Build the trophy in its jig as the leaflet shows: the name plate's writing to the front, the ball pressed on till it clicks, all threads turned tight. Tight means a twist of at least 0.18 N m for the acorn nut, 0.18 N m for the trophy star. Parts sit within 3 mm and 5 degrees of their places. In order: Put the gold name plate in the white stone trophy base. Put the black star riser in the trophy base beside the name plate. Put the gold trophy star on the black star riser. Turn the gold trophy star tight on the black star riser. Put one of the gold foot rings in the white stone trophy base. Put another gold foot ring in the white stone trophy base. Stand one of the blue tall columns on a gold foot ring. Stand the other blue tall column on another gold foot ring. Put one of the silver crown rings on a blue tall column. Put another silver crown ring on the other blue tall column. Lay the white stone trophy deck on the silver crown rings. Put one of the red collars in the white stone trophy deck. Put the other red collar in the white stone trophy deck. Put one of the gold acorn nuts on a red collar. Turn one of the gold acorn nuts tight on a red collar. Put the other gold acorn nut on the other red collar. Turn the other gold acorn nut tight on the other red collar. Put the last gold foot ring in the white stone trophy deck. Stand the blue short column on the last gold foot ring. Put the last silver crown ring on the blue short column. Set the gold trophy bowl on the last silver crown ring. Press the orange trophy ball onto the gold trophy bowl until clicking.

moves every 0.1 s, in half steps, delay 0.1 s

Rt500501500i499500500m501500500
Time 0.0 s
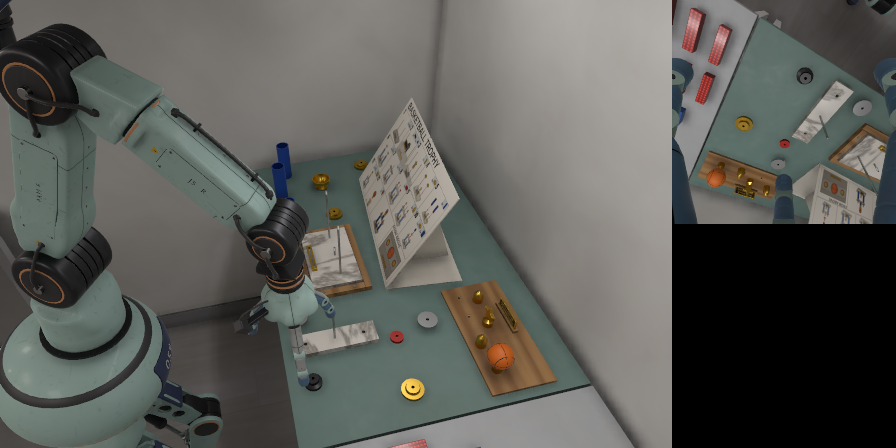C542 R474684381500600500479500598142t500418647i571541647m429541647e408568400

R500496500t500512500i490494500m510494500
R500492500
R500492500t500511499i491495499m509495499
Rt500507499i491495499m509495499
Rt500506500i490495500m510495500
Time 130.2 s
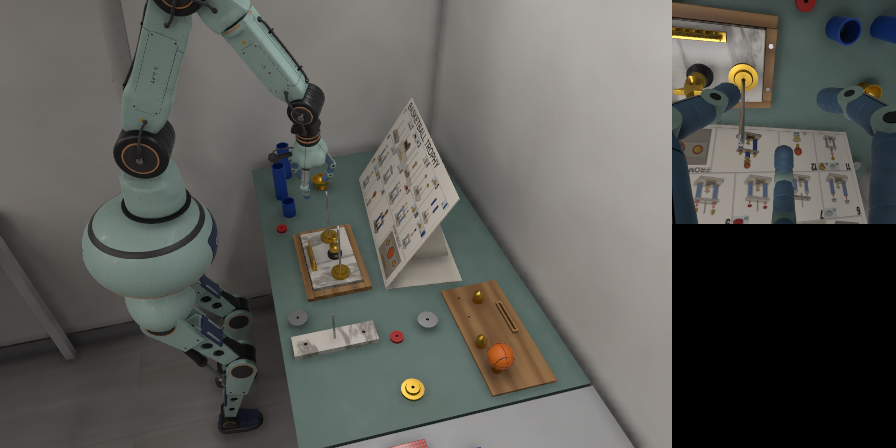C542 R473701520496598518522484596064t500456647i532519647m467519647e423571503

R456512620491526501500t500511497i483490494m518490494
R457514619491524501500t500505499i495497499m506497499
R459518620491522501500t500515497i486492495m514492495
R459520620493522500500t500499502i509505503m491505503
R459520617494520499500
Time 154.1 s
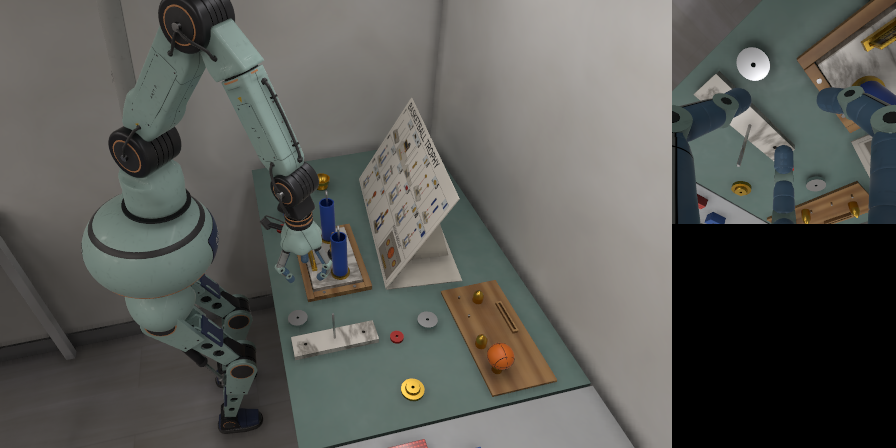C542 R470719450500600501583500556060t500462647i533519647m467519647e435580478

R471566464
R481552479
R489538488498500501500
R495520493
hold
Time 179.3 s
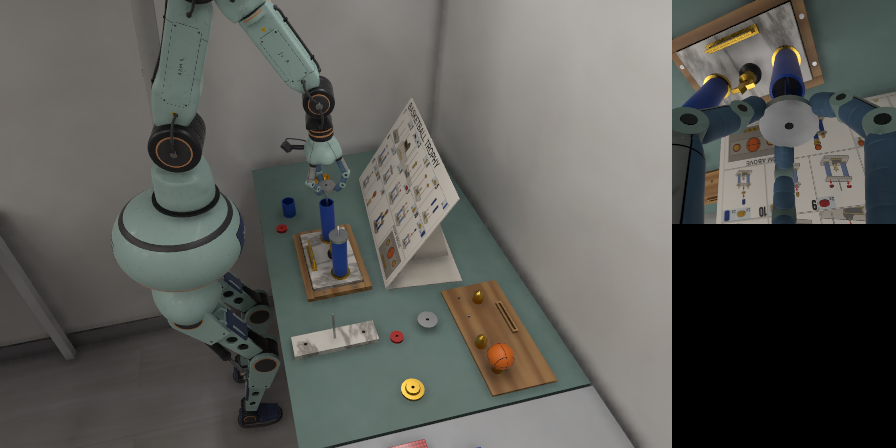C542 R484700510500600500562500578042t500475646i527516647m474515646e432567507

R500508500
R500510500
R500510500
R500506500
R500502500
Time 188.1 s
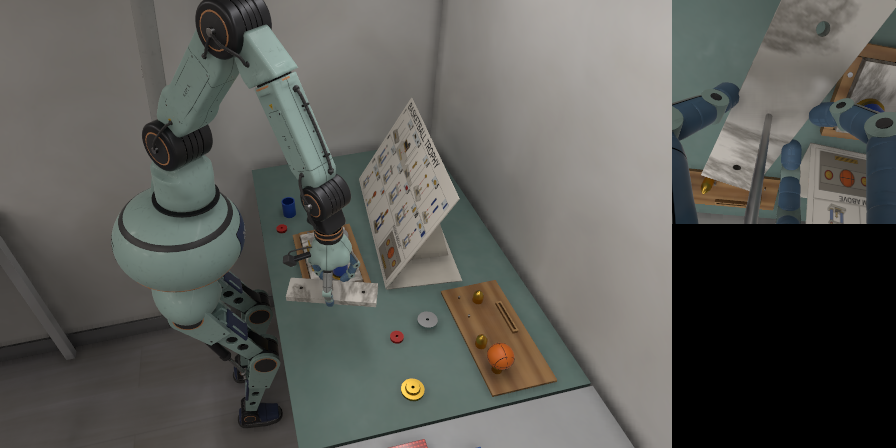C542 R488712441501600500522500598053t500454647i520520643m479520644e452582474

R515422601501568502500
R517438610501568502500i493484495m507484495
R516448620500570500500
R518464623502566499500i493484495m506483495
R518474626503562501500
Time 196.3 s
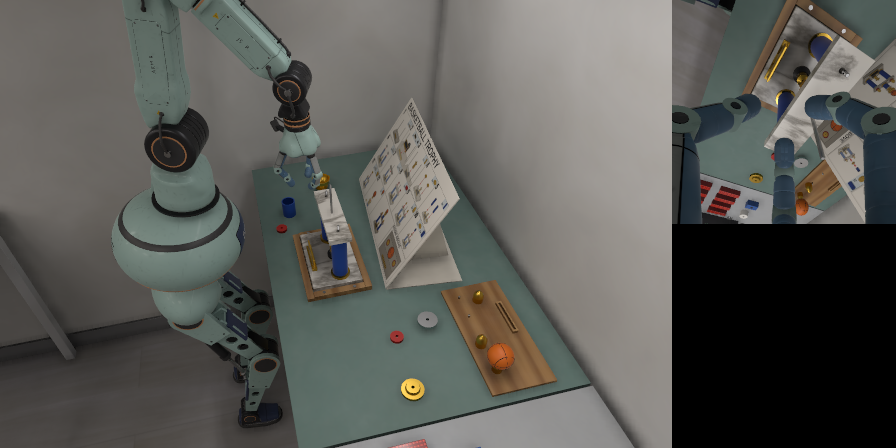C542 R471685496501600500598500521036t500472645i521513644m479513644e409562505

Rt500506499i492495498m508495498
Rt500493503i509505504m491505504
Rt500496502
hold
R503500501
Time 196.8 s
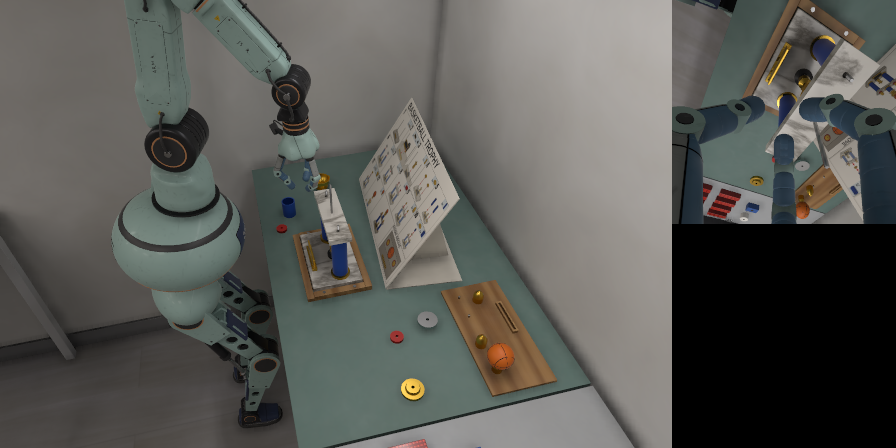C542 R471687496500600500598500520036t500473646i522513645m478513645e410562505

hold
hold
hold
B500499500
B499496500
B499492500
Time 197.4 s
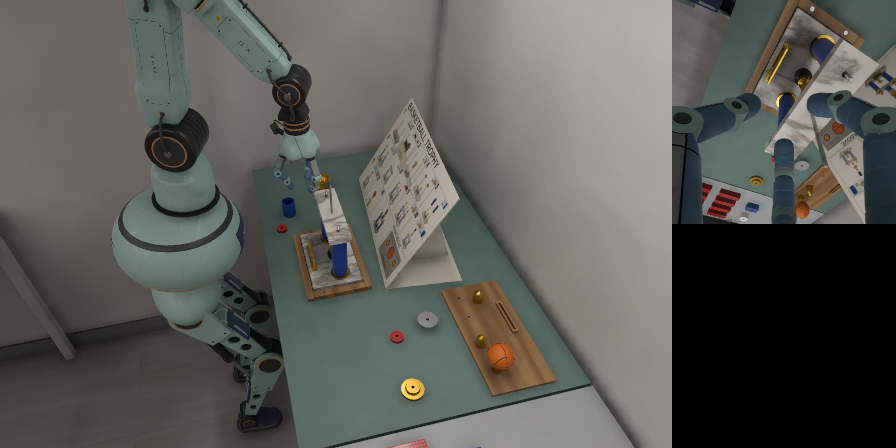C542 R471687496500600500598500520043t500471646i525515646m475515646e410562505

R501500497 B498488500
B498484500
B498480500
B497477500
B497473500
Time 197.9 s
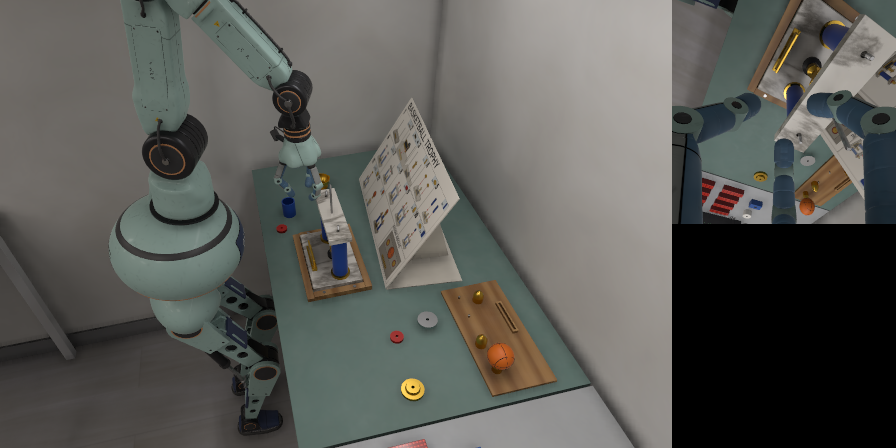C542 R472687488500600500598500520043t500471646i525515646m475515646e411562497

B497470499
B496469499
B496467500
B496465500
B495463500
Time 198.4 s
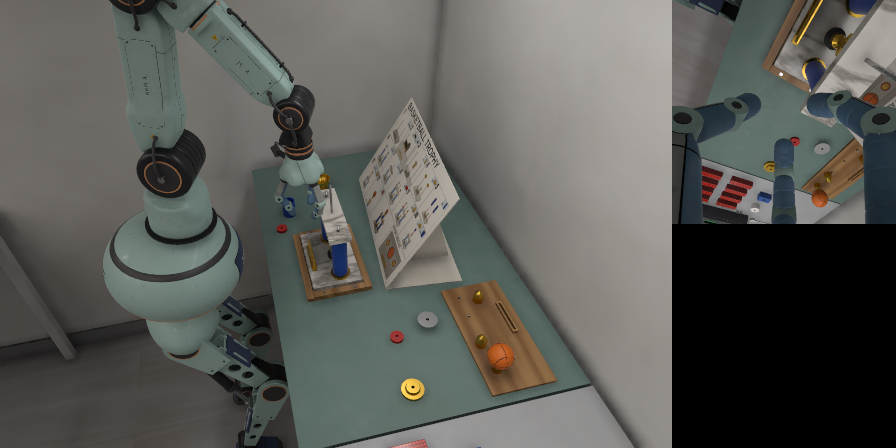C542 R474686470500600500598500520043t500471646i525515646m475515646e413562481

B495462500
B496462500
B496463499
B496464499
B495465500
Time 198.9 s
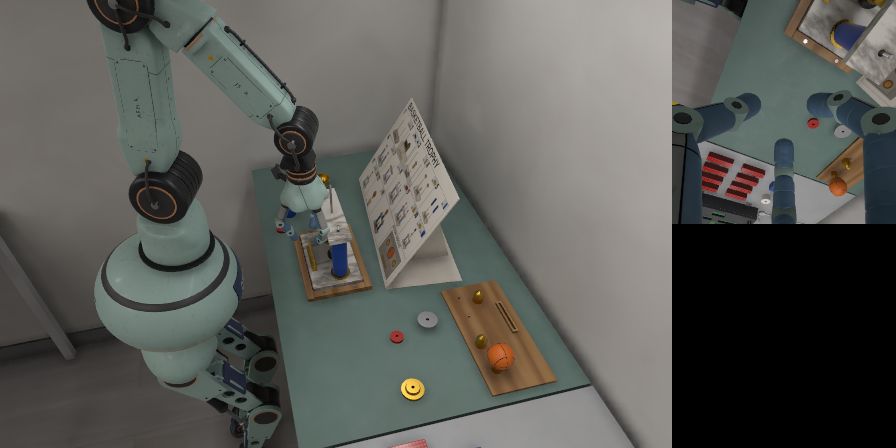C542 R477687449500600500598500520043t500471646i525515646m475515646e415562460

B496467500
B496469500
B496470500
B497472500
B498476500
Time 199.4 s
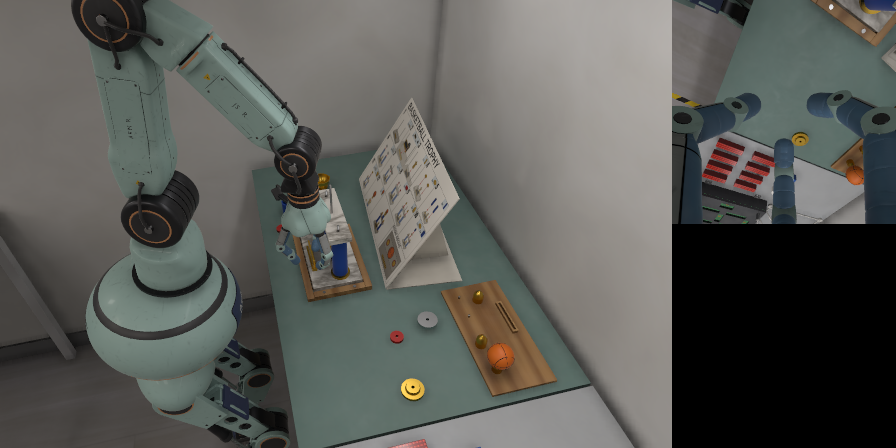C542 R478686432500600500598500520043t500471646i525515646m475515646e417562442

B498480500
B498483500
B498488500
B499492500
B499496500
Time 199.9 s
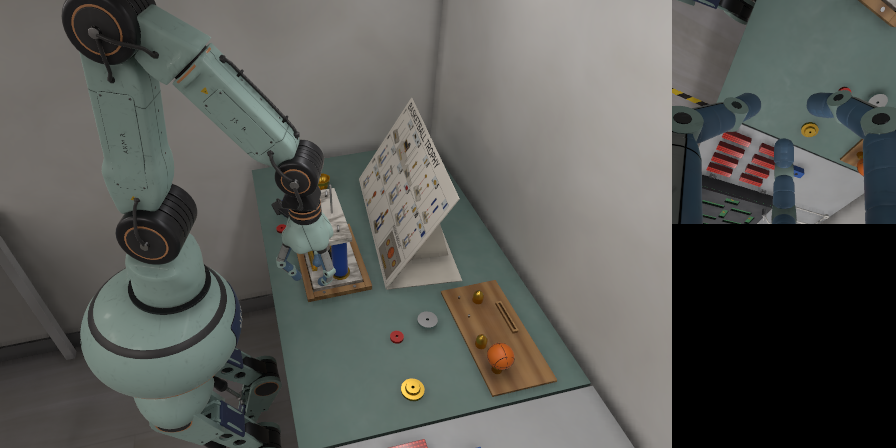C542 R479687422500600500598500520043t500471646i525515646m475515646e418562431

hold
hold
hold
hold
hold
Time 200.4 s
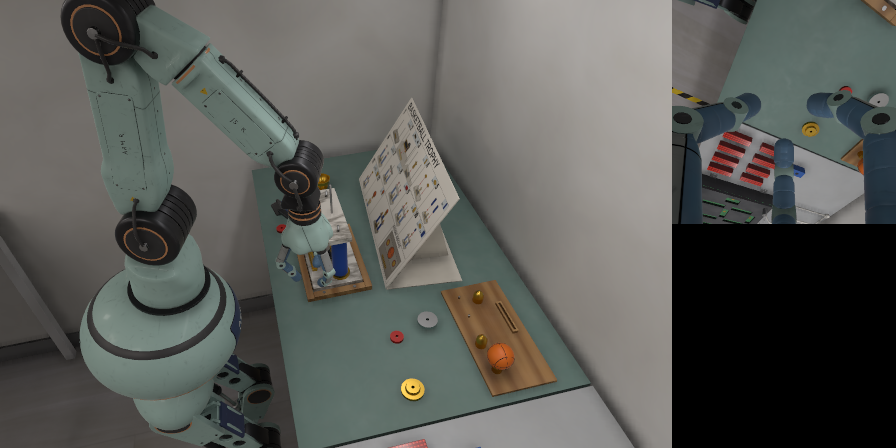C542 R479687422500600500598500520043t500471646i525515646m475515646e418562430

R498482504500498500500
R496466512
R488464532500496500500
R483472553500492500500
R476490579500488500500
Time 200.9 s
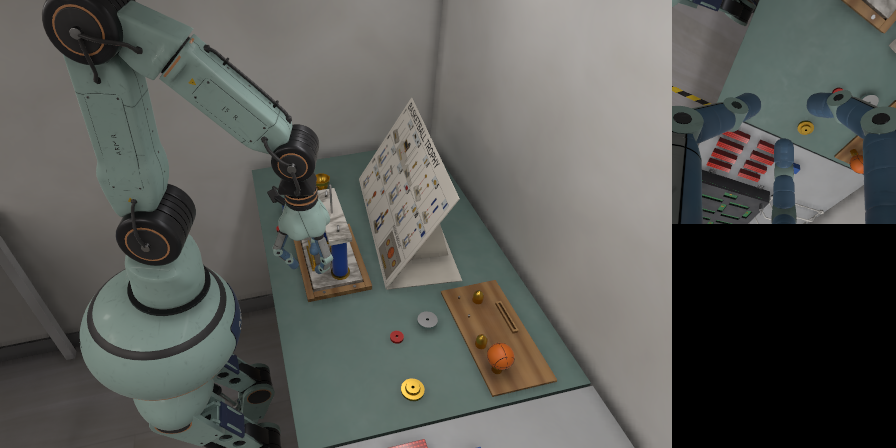C542 R478680426501600500597499523043t500471646i525515646m475515646e412562431

R471512600501484502500
R468530609501480502500
R466542610503476501500
R467550607503474501500
R467556607504474502500
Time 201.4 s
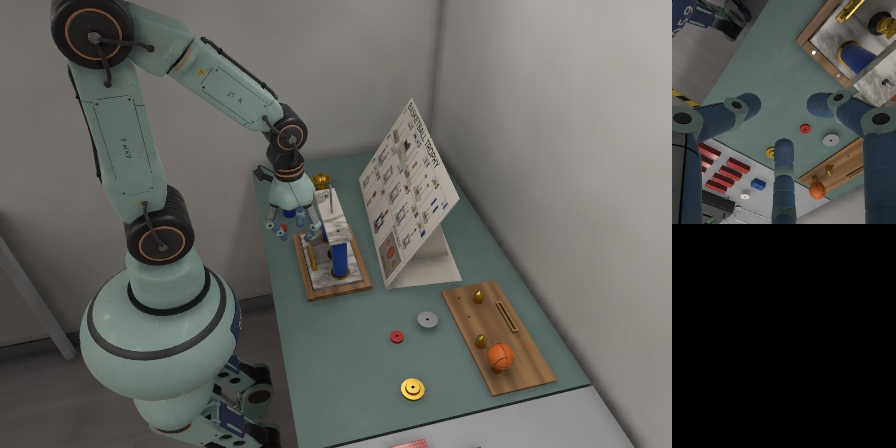C542 R470686454501600498592500540043t500471646i525515646m475515646e413562427

R466558606504472502500
R467560605503470501500
R468562602503472501500
R467564605504472502500
R469566601504472502500
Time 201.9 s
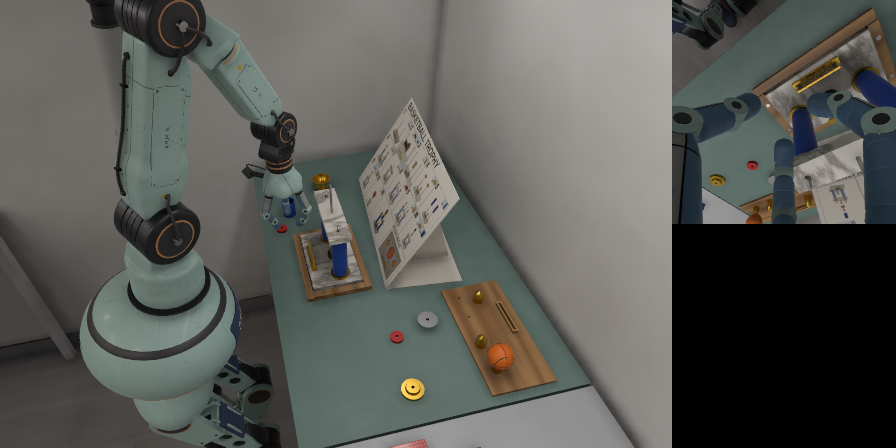C542 R461702482500600498578501562043t500471646i525515646m475515646e432566443

R468570599503472501500
R468570599503474501500
R469568596503476501500
R470570591503480501500
R473566584503484501500
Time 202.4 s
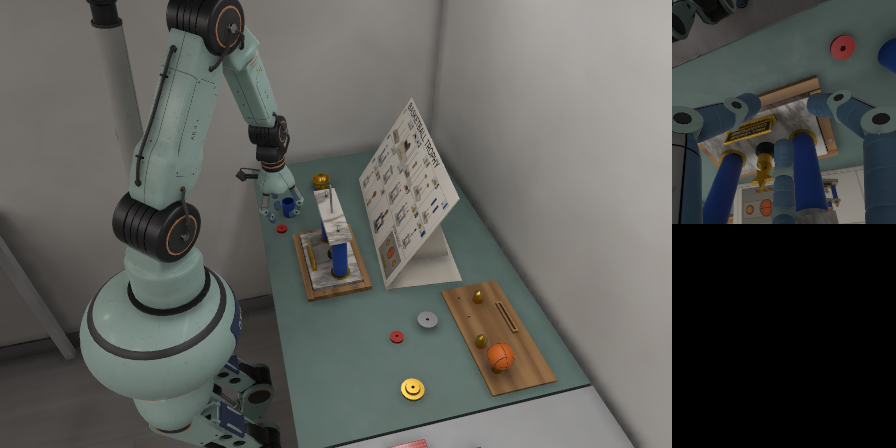C542 R453721509501600499561501580043t500471646i525515646m475515646e441578471

R478556571503488501500
R482548556501490502500
R488538540
R494528526503498501500
R496514512503498501500
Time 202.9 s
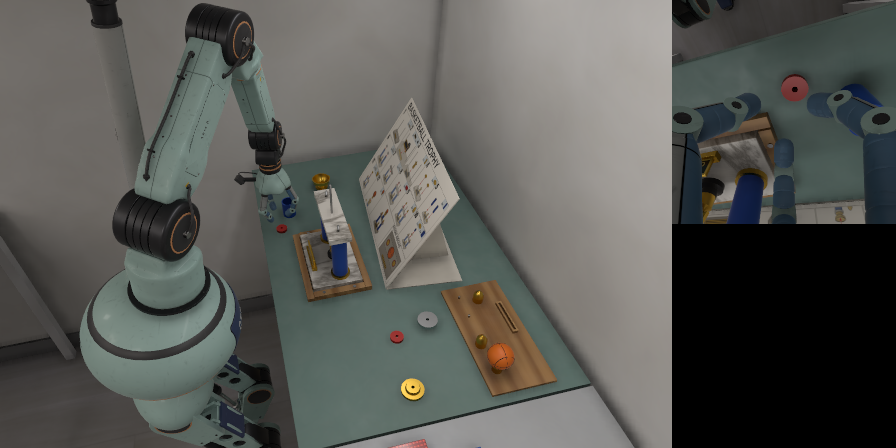C542 R448734525500600499554501584043t500471646i525515646m475515646e441592489

hold
hold
R504522502
R506544505
R506556505
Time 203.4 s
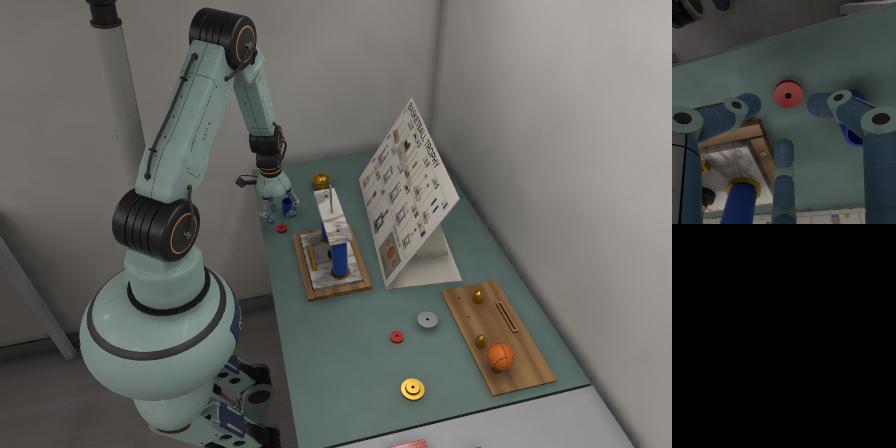C542 R448738526500600500553500585043t500471646i525515646m475515646e442595491

R505556504
R501544502
R500532500t500505500i496498500m504498500
R500516500
R500506500
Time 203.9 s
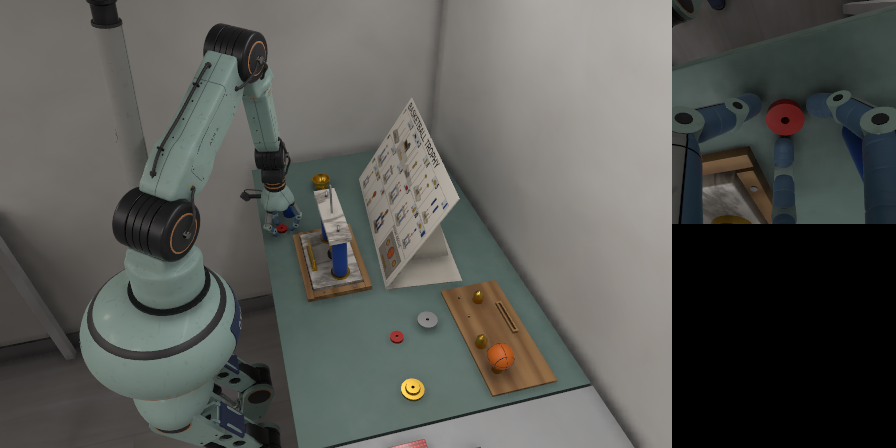C542 R449749527500600500553500585039t500473646i524514646m476514646e445605498

R500506500t500504500i496498500m503498500
Rt500504500m503498500
Rt500504500i497498500
Rt500504500i497498500m503498500
Rt500504500i497498500m503498500
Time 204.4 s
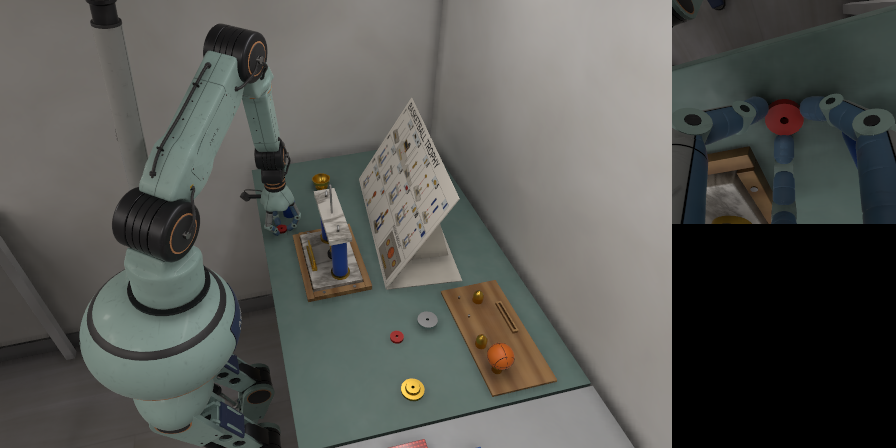C542 R449749527500600500553501585030t500477646i520512646m480512646e445605498

Rt500504500i501500500m501500500
R501504502t500502499i497498499m503498499
R501486502t500504498i495497498m505497498
R503462501i494496498
R503430498502498499500i494496498m506496498
R509406496t500504499i494497498
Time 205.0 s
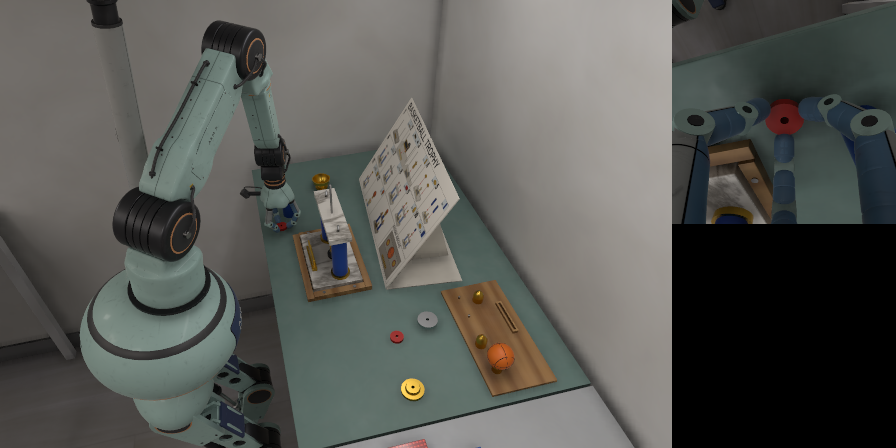C542 R449746527500600500553500585027t500479646i519511646m481511646e444602496

R519392492500496500500m505497498
R528386488498494501500
R541388482498492501500
R553396478498492501500
R568400475497492499500
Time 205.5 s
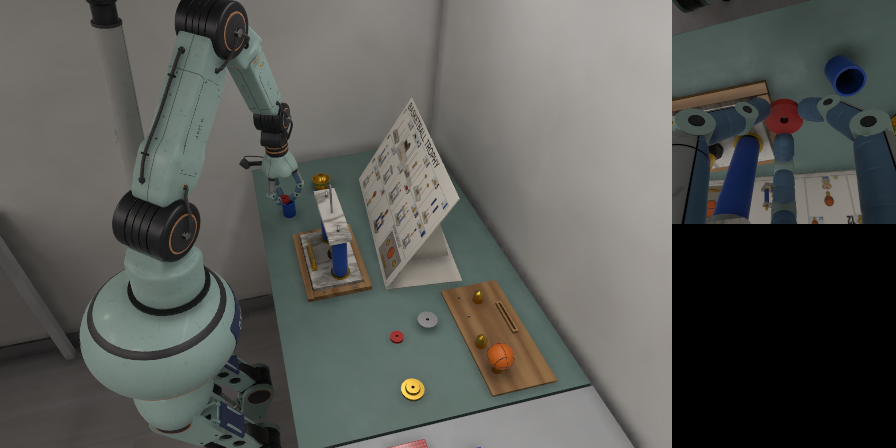C542 R456717524500600501549499587027t500479646i519511646m481511646e440582477

R576412470497492499500
R584428467500494500500
R588444466500494500500
R581466469
R567488474497498499500
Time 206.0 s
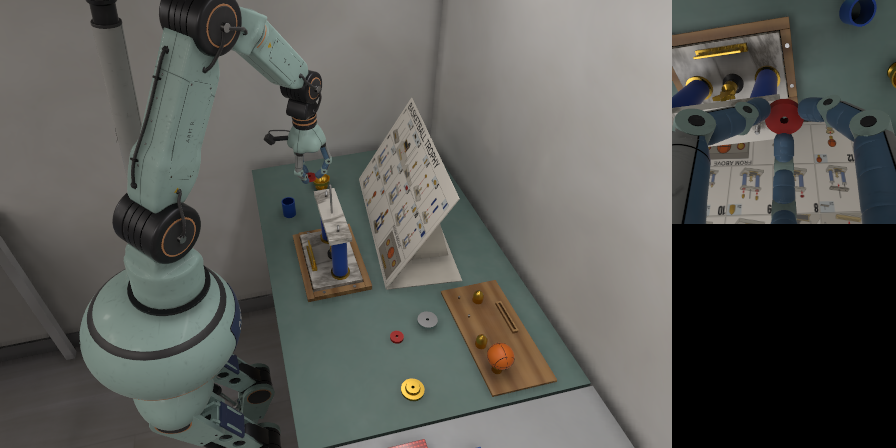C542 R477694516499600501543499590027t500479646i519511646m481511646e442574461

R548506482499498498500
R531518489499498498500
R514514495
hold
hold
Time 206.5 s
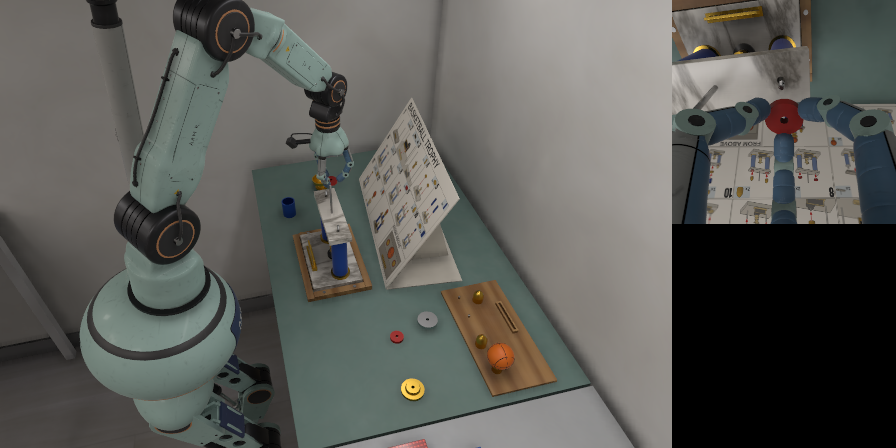C542 R488695511499600500541500591027t500479646i519511646m481511646e446576460

hold
hold
hold
R497504499
R492506498
R491506497
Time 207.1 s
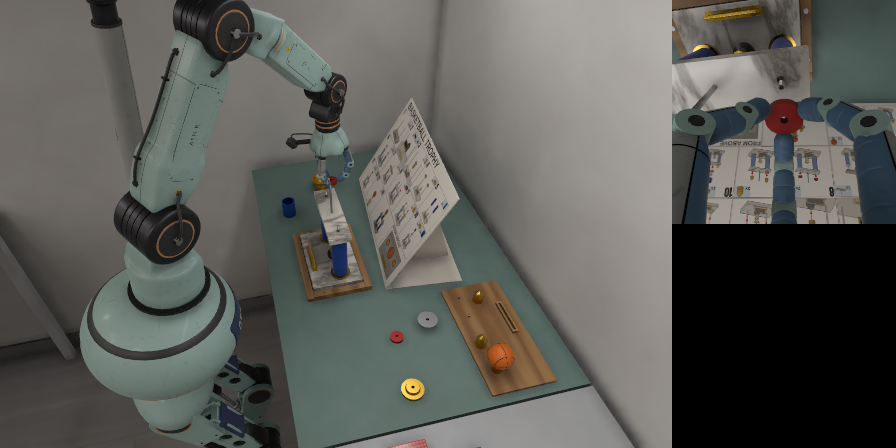C542 R488695511500600500541500591027t500479646i519511646m481511646e446576460

R491506497
R492506498
R492506498
R492508498
R494508499
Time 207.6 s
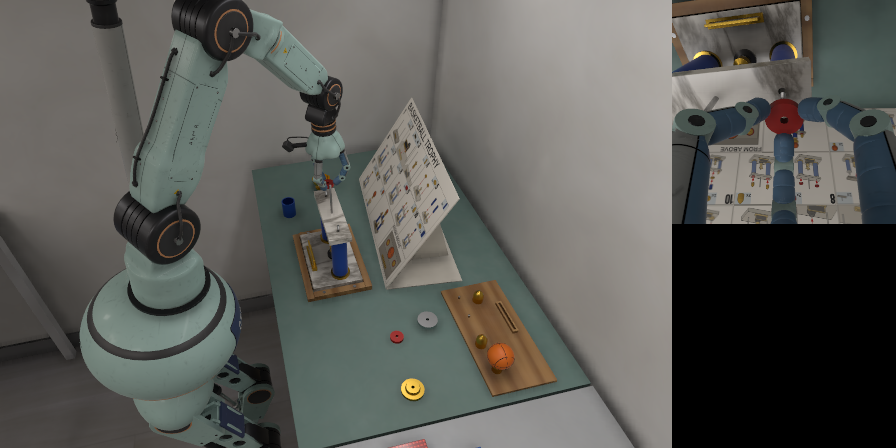C542 R486697510500600500541500591027t500479646i519511646m481511646e446576460

R496508498
R496510498
R497510499
R500510500
R500510500
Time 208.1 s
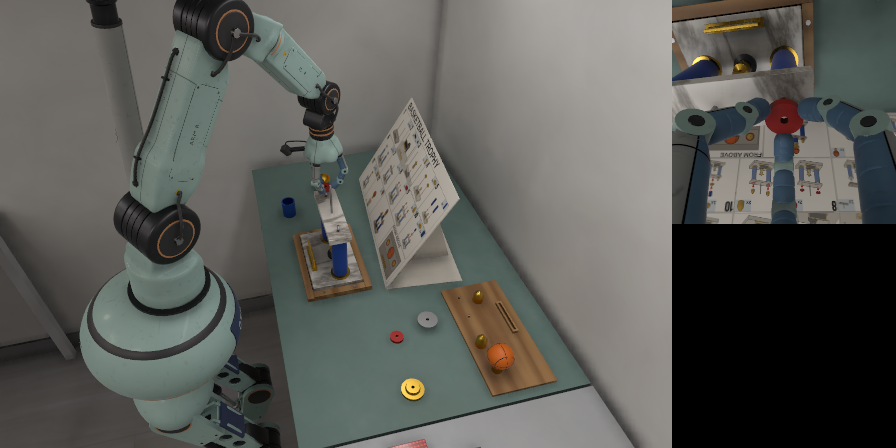C542 R484700510500600500541500591027t500479646i519511646m481511646e446576461

R500510500
R500510500
R500510500
R500510500
R500510500
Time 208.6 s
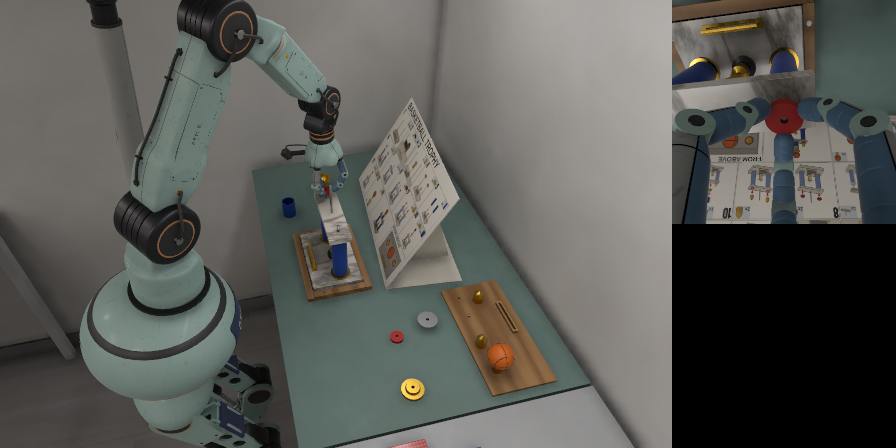C542 R484702510500600500541500591027t500479646i519511646m481511646e447577462

R500510500
R500510500
R500510500
R500510500
R500510500
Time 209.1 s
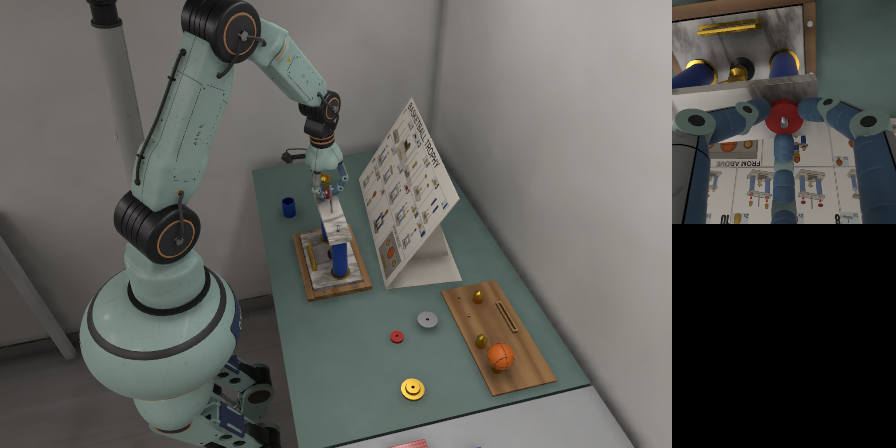C542 R484705510500600500541500591027t500479646i519511646m481511646e449579464

R500500500
hold
hold
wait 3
Rt500503499i496497498m505498498
Rt500501499i498499499m502499499
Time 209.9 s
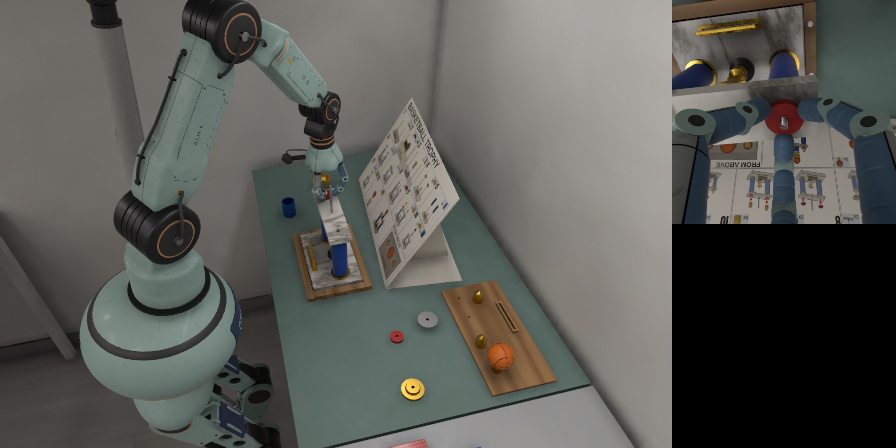C542 R484705510500600500541500591027t500479646i518511646m481511646e449579464

Rt500499500i501501500m499500500
Rt500497500i502502500m497501500
Rt500495500i504503500m496502500
Rt500494500i505503500m495503500
Rt500495500i504502500m497502500
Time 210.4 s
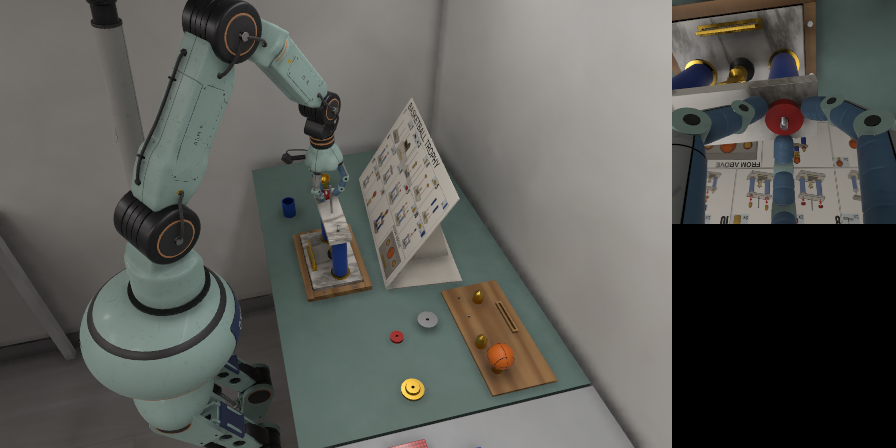C542 R485705510500600500541500591034t500475646i521513646m478512646e449579464

hold
Rt500499500i501500500
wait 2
R500482500t500499500i501501500m498501500
R500460500
R500436500
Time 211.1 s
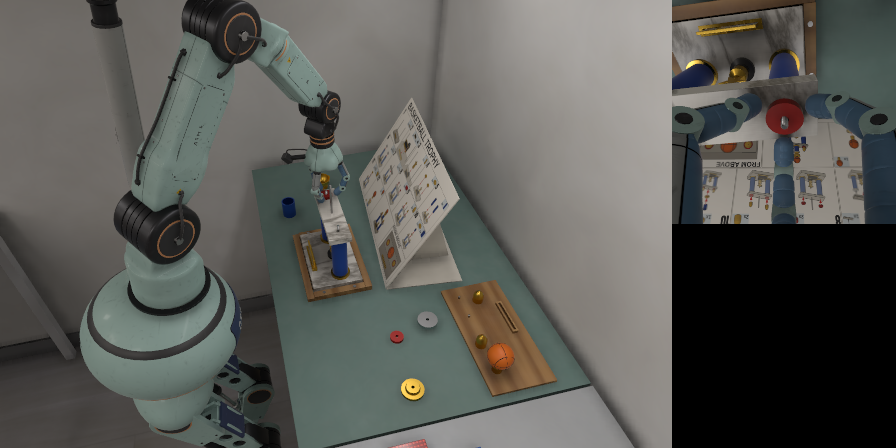C542 R485704510500600500541500591041t500471646i524514646m476514646e448578463

R502420499i501500500
R512412492
R522420483
R542442469
R558468453
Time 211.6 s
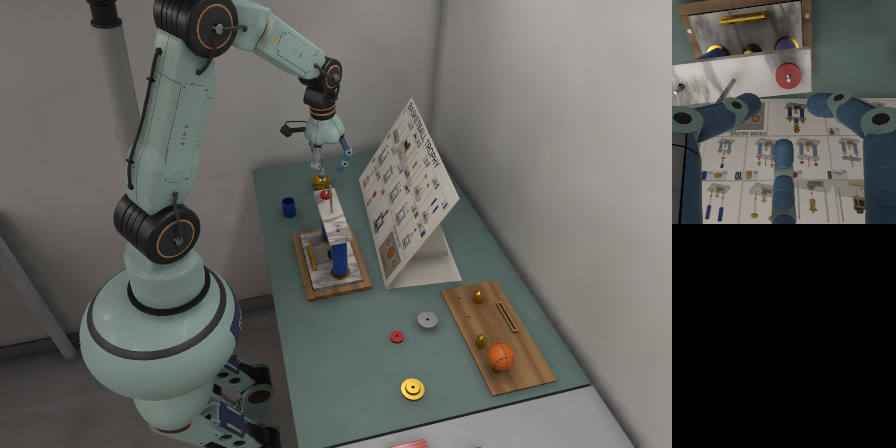C542 R487683508500600500541500591043t500471646i525515646m474515646e441571454

R569496438
R577518428
R577538421
R571550415
R562560414
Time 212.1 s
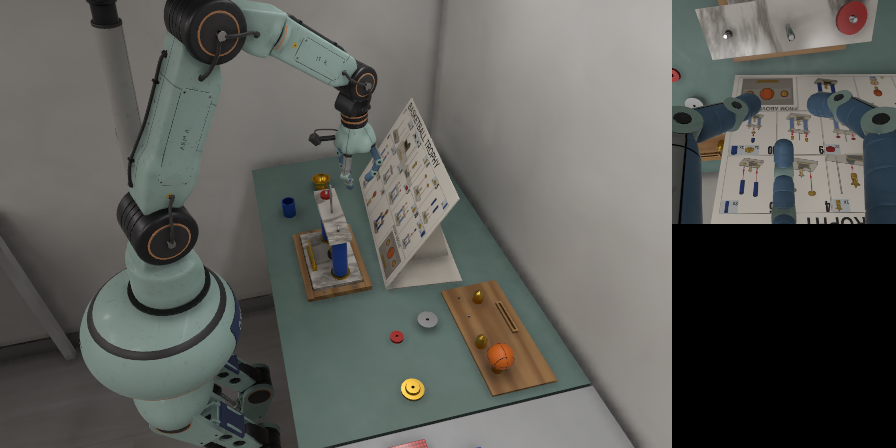C542 R505683491499600501541500591043t500471646i526515646m474515646e447573449

R556566411
R547568412
R540572410498500497500
R531574411
R526574410
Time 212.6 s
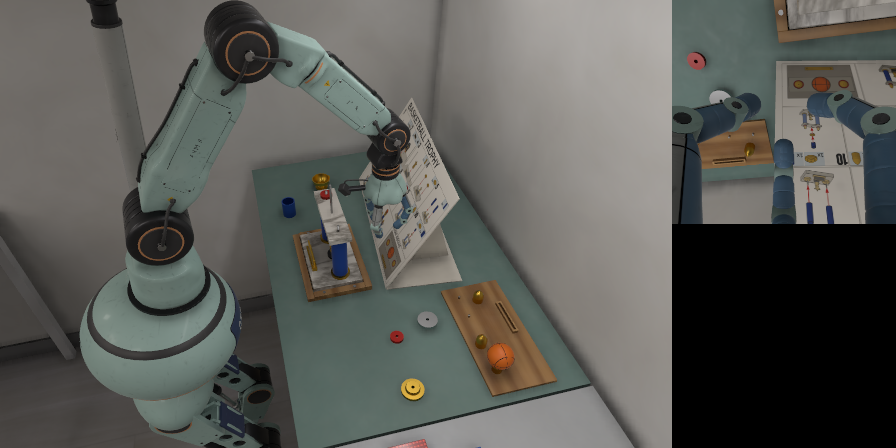C542 R520701467499600501541500591043t500471646i526515646m474515646e461579445

R520576409
R517576411
R512574414
R506570421
R504560435
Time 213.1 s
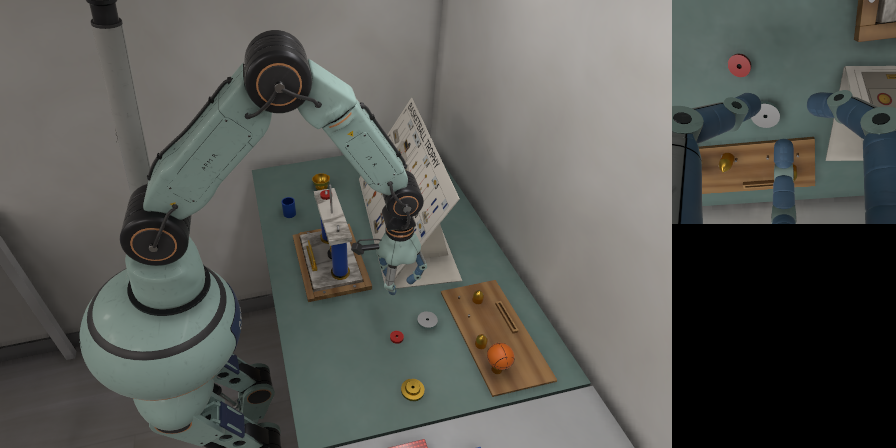C542 R525722442500600500541500591043t500471646i526515646m474515646e474589437

R501550448
R501536463
R500526476
R499514488
hold
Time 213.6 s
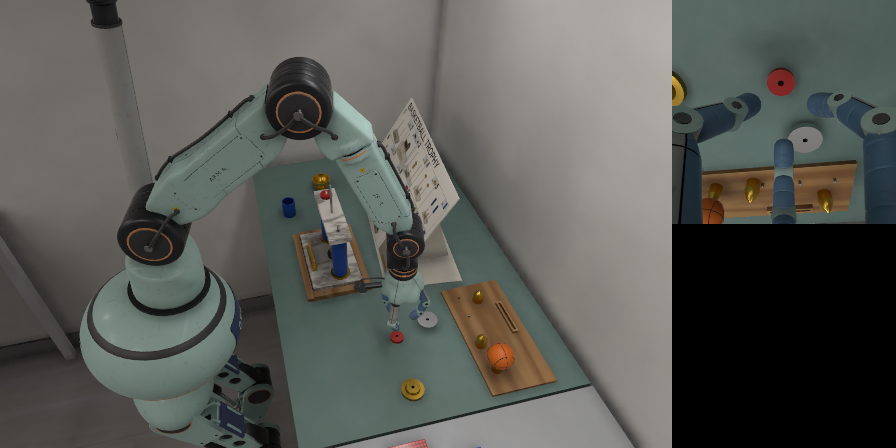C542 R526734429500600500541500591043t500471646i526515646m474515646e482596431

hold
hold
R497522499
R493544500498500501500
R496556501
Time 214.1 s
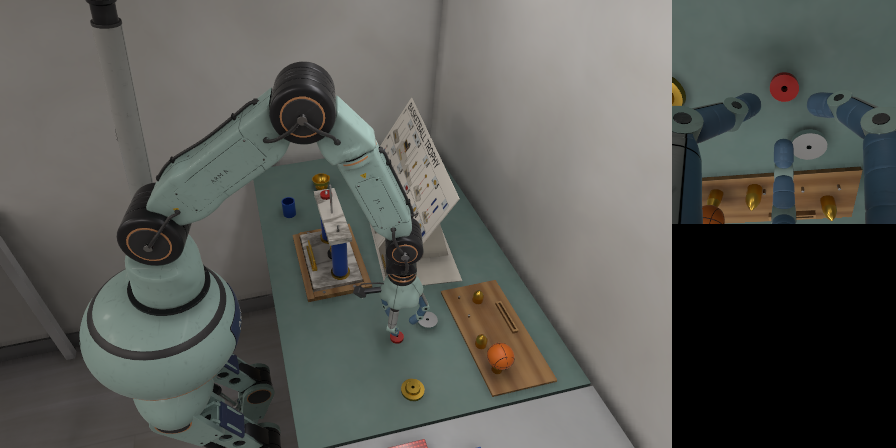C542 R525738428500600500541500591043t500471646i526515646m474515646e483598430

R497556499
R497548499
R497532499t500504500i496498500m504498500
R500516500
R500506500t500504500
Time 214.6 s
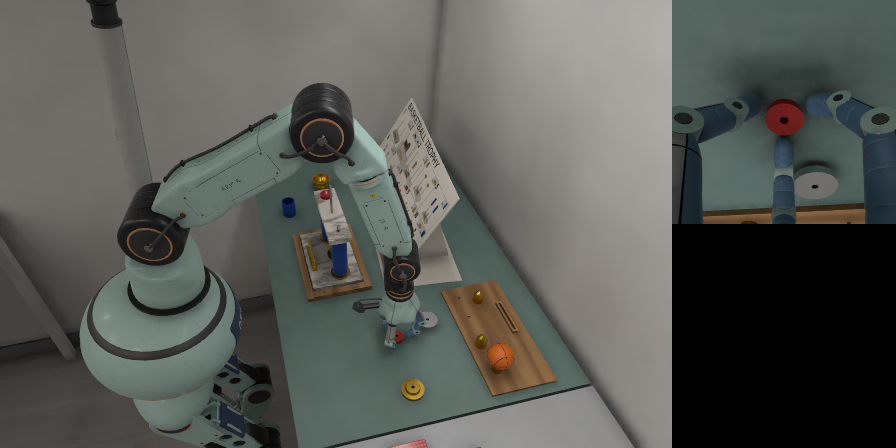C542 R525749428500600499541501591040t500472646i524514646m476514646e490607431

R500506500t500504500i497498500m504498500
Rt500504500
Rt500504500i497498500m503498500
Rt500504501i497498501m503498501
Rt500504501i497498501m503498501
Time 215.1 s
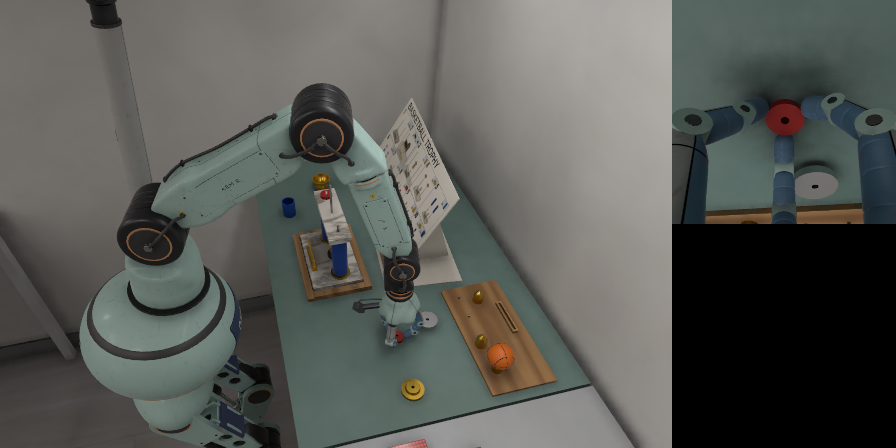C542 R525749428500600499541501591031t500477646i521512646m480512646e490607431

Rt500499500i501500500m501499500
R500504500501500502500t500503498i497498498m504498498
R498486501t500505497i495497497m506497497
R498460504t500506498i494497498
R490430517500498500500m505497498
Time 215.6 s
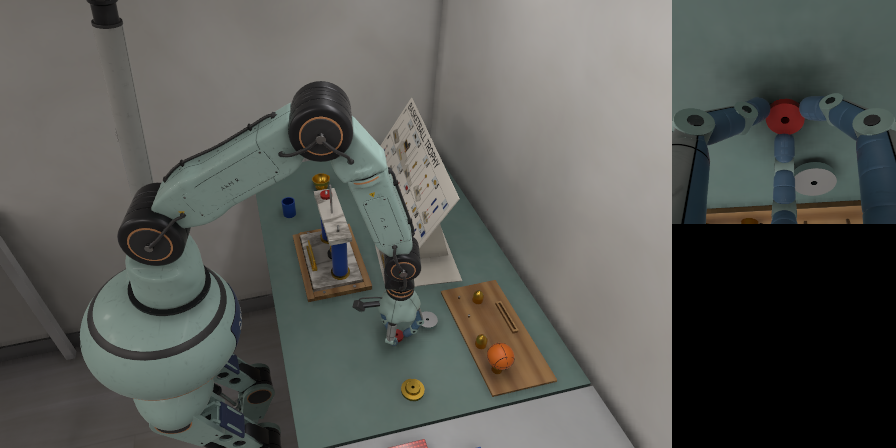C542 R524747429499600499541501591028t500479646i520511646m481511646e489606431

R478412532500496500500t500504499
R471400549500492500500m505496498
R461402563500490500500
R456406574501490502500
R453412576501490502500
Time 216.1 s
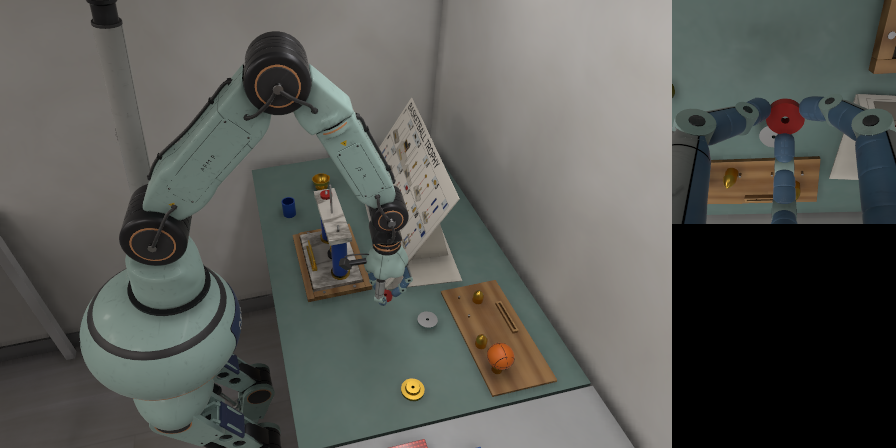C542 R517722441501600499536500593028t500479647i520511646m482511646e473587436

R450416580501490502500
R448420584499490503500
R447426585499492503500
R449436581501492502500
R455450572
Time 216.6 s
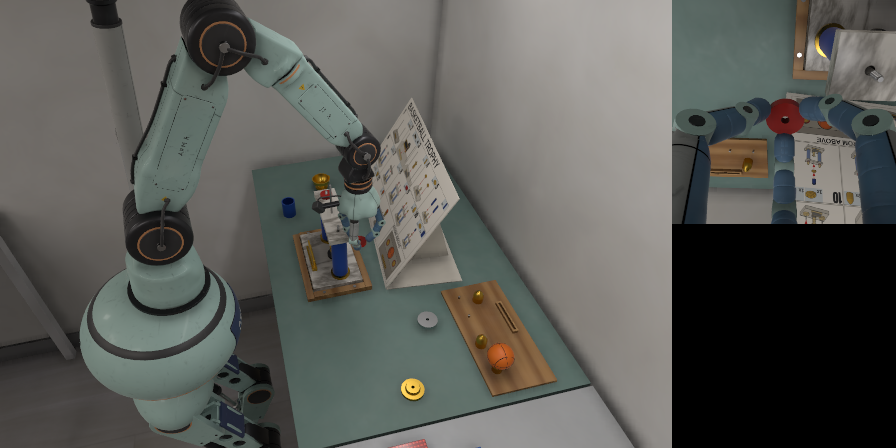C542 R503700463500600499527501596028t500479647i520511646m482511646e452573442

R462466562501496502500
R471486549
R481502532501498502500
R490506517
hold
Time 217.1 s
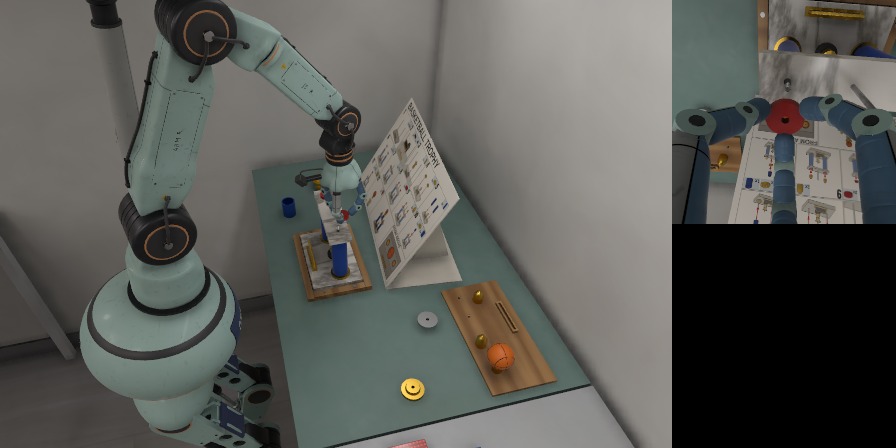C542 R495695476500600499524501597028t500479647i520511646m482511646e443570444

hold
hold
R498502501
R497504499
R496506498
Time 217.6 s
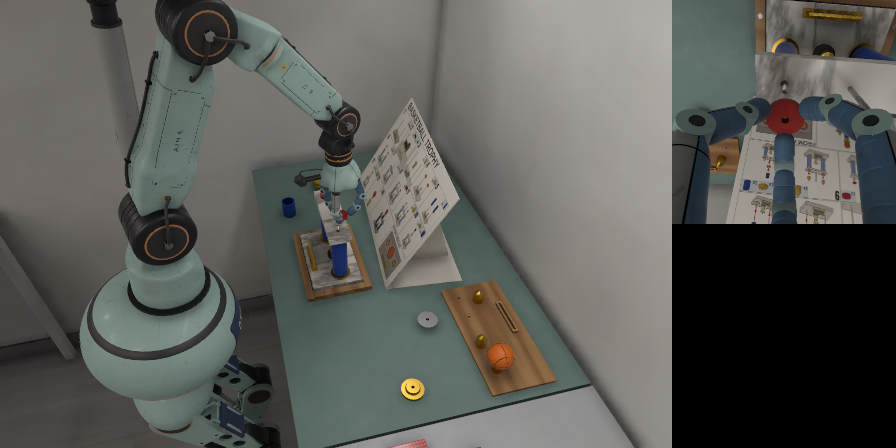C542 R494695477500600499524501597028t500479647i520511646m482511646e444570445

R494508499501500502500
R493508497
R493508497
R494506499502500499500
R494506499
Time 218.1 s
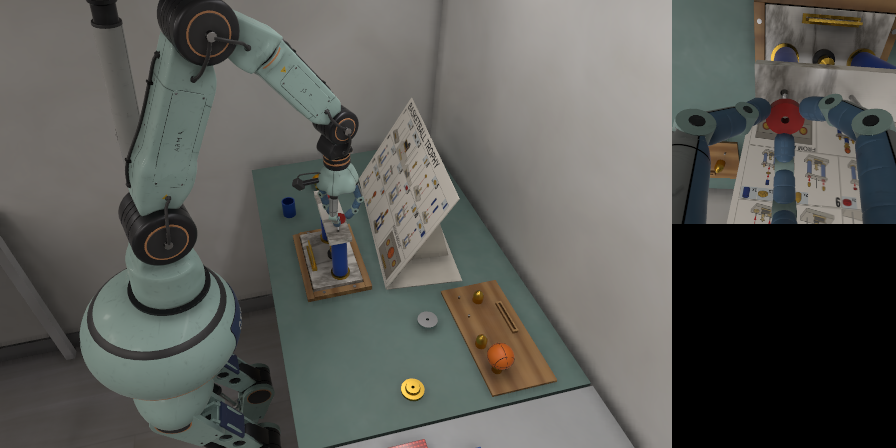C542 R493697476499600500524500597028t500479647i520511646m482511646e444570445

R496508498
R497510499
R500510500
R500510500
R500510500
